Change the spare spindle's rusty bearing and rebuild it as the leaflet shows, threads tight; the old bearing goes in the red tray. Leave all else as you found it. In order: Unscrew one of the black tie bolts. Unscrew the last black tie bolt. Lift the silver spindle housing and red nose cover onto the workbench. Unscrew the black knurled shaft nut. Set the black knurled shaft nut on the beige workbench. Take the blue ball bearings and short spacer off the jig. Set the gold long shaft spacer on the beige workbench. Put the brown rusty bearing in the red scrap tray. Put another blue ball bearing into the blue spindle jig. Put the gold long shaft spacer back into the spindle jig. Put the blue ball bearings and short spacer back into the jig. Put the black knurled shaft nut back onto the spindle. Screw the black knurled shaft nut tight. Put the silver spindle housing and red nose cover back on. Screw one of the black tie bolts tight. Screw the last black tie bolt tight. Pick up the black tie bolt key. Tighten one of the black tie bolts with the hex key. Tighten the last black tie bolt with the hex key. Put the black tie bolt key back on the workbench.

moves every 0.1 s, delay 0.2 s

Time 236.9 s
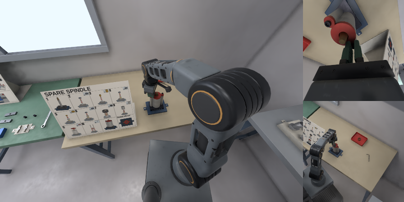C554 R501620351500600500461500408009e535537281 E505554

R499501501500551500500
R499500501500551500500
R499500501501552500500
R499500501501552500500
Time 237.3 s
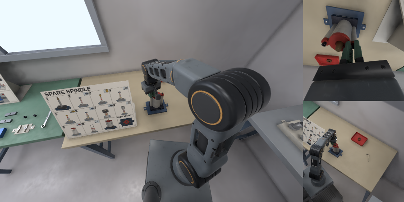C554 R501620351500600500409500460009e535537281 E505554

R499501501501552500510
R500501501500551500506
R500501501500543500500
R500500501500507500500
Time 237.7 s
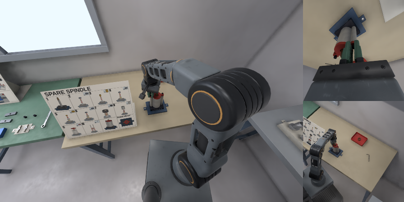C554 R501620351500600500406500535009e535537281 E505554

R500500501500466500500
R500500500500447500500
R500500500500444500500
R500500500500443500500
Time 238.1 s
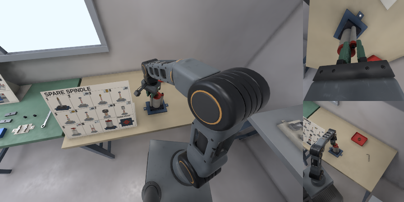C554 R501620351500600500411500546019e535537281 E505554

R500500500500444500500
R500500500500444500500
R500500500499443500500
R500500500499444500500
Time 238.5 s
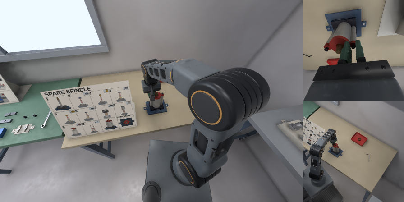C554 R501620351501600500406501465015e535537281 E505554

R500500500500443500500
R500500500500444501500
R500499500500444500500
R500500500500444500500
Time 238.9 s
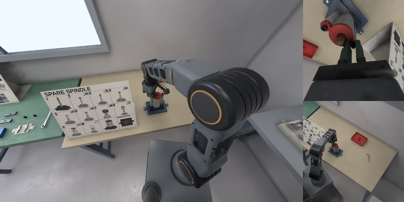C554 R501620351501600500463500407015e535537281 E505554

R500500500499443500500
R501500500499444500500
R500500500500444500500
R500500500500444500500
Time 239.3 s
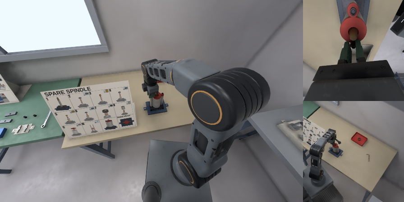C554 R501620351500600500545500411015e535537281 E505554

R500499500500444500485
R500500500500444501500
R500500500499447501500
R501500500500467500500
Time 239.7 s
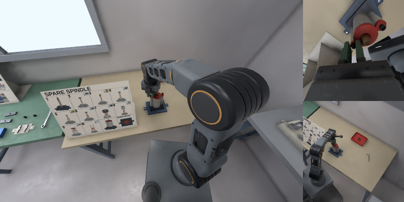C554 R501620351501600500596499473015e535537281 E505554

R500500501500488500500
R499500501500498500500
hold
hold
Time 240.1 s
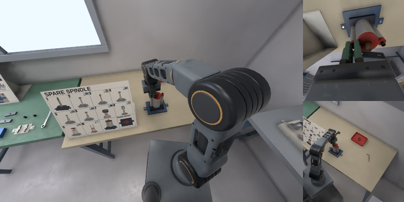C554 R501620351500600500597500523009e535537281 E505554

hold
R500500501501522500500
R500500501501543500500
R500500501501551500500
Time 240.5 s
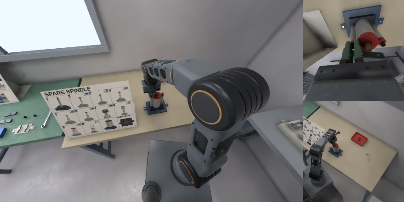C554 R501620351500600499598500520009e535537281 E505554

R499500501500552500500
R499500501500552500500
R499500501500552500500
R500500501501552500500
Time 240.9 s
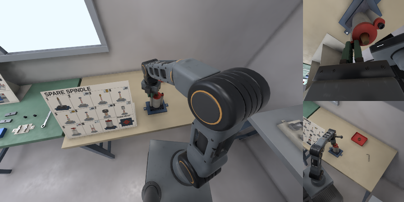C554 R501620351500600500586500449009e535537281 E505554

R500500501501552500500
R500500501500552500500
R500500501500551500500
R500500501500552499500
